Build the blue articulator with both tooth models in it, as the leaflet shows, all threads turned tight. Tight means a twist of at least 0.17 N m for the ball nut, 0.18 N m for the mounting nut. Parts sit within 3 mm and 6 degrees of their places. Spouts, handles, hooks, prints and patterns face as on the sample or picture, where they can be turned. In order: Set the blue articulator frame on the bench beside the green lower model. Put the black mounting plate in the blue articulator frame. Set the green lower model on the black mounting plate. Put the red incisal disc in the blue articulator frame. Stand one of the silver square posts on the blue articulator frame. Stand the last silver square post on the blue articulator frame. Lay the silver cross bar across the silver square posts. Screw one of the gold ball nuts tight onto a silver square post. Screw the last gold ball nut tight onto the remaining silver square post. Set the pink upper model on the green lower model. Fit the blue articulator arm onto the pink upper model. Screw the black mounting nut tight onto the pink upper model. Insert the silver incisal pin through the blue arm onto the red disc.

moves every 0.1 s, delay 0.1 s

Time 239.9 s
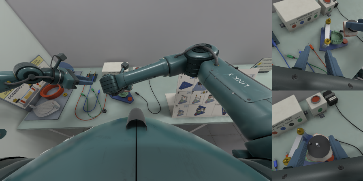C552 R485600343517570569597501475052e548543313 L435590338551570551571500429036e364541250 E500552

hold
R500499500
hold
R500500500
R497502501
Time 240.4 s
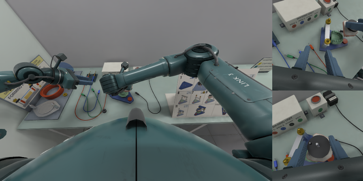C552 R485600344517570569597501475052e548543313 L435590338551570551571500429036e364541250 E500552

R493504502
R488507503
R485510504
R486511504
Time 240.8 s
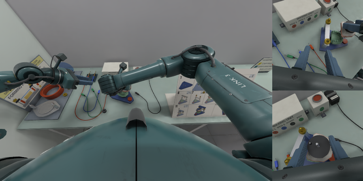C552 R481602345517570569597501475052e543545313 L435590338551570551571500429036e364541250 E500552

R490510503
R495508501
R498506500
R499505500
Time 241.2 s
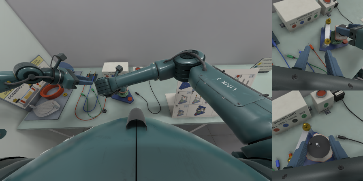C552 R478606346517570569597501475052e540548312 L435590338551570551571500429036e364541250 E500552

R500503500
hold
hold
hold
R500500500500501500514
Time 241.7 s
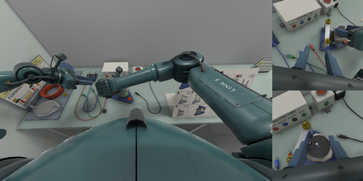C552 R478607346517570569597501475052e540548312 L435590338551570551571500429036e364541250 E500552

hold
hold
hold
hold
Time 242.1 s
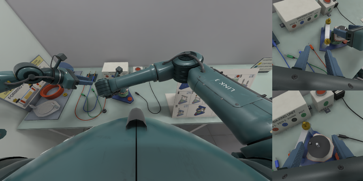C552 R478607346518570569597501474066e540548312 L435590338551570551571500429036e364541250 E500552

hold
R500496500 L483499498500498500500
R501490500 L467498496500497500500
R502482500e505485503 L469498496500497500500
R505475499500499500500e507483503 L480501498500498500500
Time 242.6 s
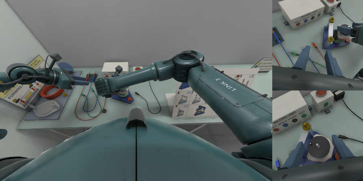C552 R478604346518570569597501474066e541545312 L426590337549570552573500432036e364538243 E500552

R513468498e516482504 L491501499
R523464496500499500486e526477505 L497501500
R532463494501498500500
R537462494
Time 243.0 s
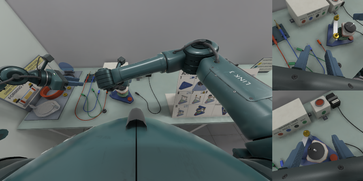C552 R485590344516570570597501476060e551536314 L423590337549570553574500432036e363538242 E500552

R542463494501499499500
R544465495501498499500
R546467495
R547469495500499499500
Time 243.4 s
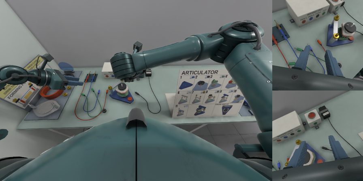C552 R500576342514569571598502479052e566529313 L423590337549570553574500432036e363537242 E500552

R548471495500498499500
R549472496501498499500
R550474496e552487472
R550476497501499500500e552490466
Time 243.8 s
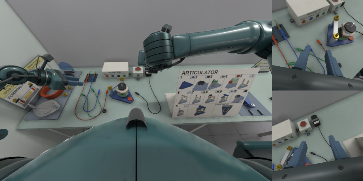C552 R524562339513568572598501482052e594521302 L423590337549570553574500432036e363537242 E500552

R550478497501498500500
R551479497
R552480497500499499500
R552481497501498499500
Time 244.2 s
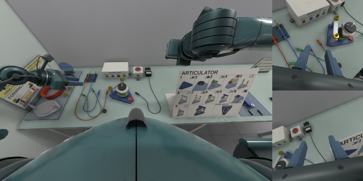C552 R543554338511567573599501484052e611521288 L423590337549570553574500432036e363538242 E500552

R552483498
R554484498501499500500
R554486499501499500500
R553488499501498500500
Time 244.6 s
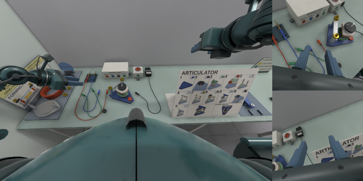C552 R569545337509566575599501487052e629528259 L423590337549570553574500432036e363538242 E500552

R554489499
R555491499500498500500
R555493500500498499500
R555496500501498499500
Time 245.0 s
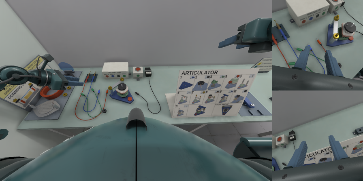C552 R592541336507565575599501489052e633535240 L423590337549570553574500432036e363538242 E500552

R552498501
R548499501501499500500e499510480
R537501502e499508487
R524502501500499500500e499505493
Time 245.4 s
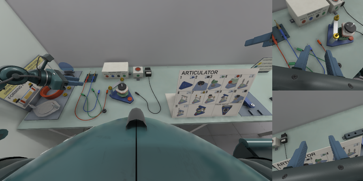C552 R614539336506564576600501491052e633538230 L423589337548570553574500432036e363538242 E500552

R511500501
R503500500
hold
hold
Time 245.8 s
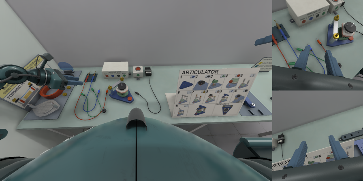C552 R619539336505564576600501492052e633538230 L423589337548570553574500432036e363537242 E500552

hold
hold
B499497500
B498491500
B496484500
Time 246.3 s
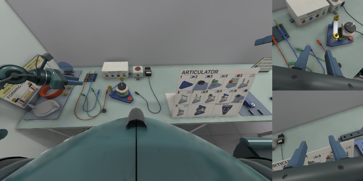C552 R619539336506564576600501492052e633538230 L423589337549570553574500432036e364537242 E500552

B494479500
B493474500
B492469500
B491466500
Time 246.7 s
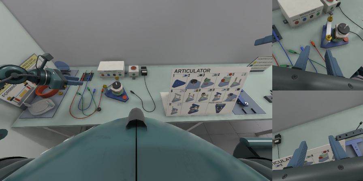C552 R619539336506564576600501492052e633538230 L423589337549570553574500432036e364537242 E500552

R502501500 B491465500
B491465500
B491467500
L499500500 B491469500
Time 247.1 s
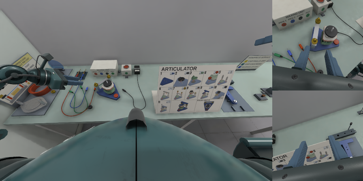C552 R619539336505564576600501492052e633538229 L423589337548570553574500432036e363537242 E500552

B493472500
B494477500
B496483500
B497489500
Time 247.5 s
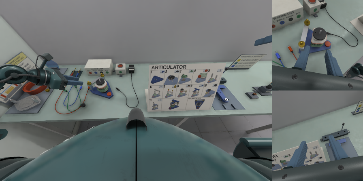C552 R619539336505564576600501492052e632538230 L422589337548570553574500432036e363537241 E500552

hold
hold
hold
hold
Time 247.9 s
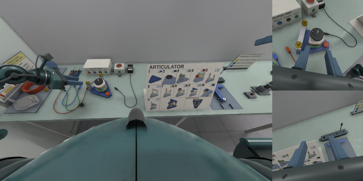C552 R619539336505564576600501492052e633538229 L423589337548570553574500432036e364537241 E500552

hold
hold
R500503500e500503500 L500503500e500503500
R500509500e500509500 L500509500e500509500
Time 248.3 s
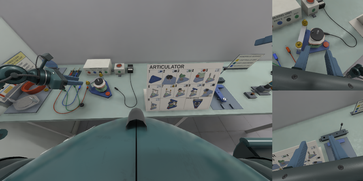C552 R619539336505564576600501492052e633538230 L422589337548570553574500432036e363537242 E500552

R500517500e500517500 L500517500e500517500
R500522500e500521500 L500522500e500521500
R500526500e500522498 L500527500e500522501
R500523500e500521498 L500524500e500521501
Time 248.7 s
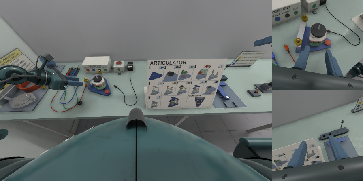C552 R619540336505564576600501492052e633537229 L422590337548570553574500432036e363536242 E500552

R500523500e500521499 L500522500e500521500
R500521500e500521500 L500520500e500521500
R500521500e500521500 L500521500e500521500
R500519500e500520501 L500519500e500520500
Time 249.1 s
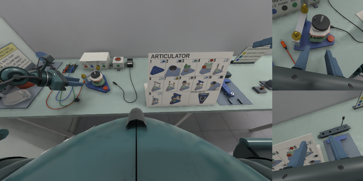C552 R619541336505564576600501492052e633538229 L422591337548570553574500432036e363538242 E500552

R500520500e500520500 L500520500e500520500
R500519500e500520501 L500519500e500520500
R500519500e500520501 L500519500e500520500
R500520500e500520500 L500520500e500521500
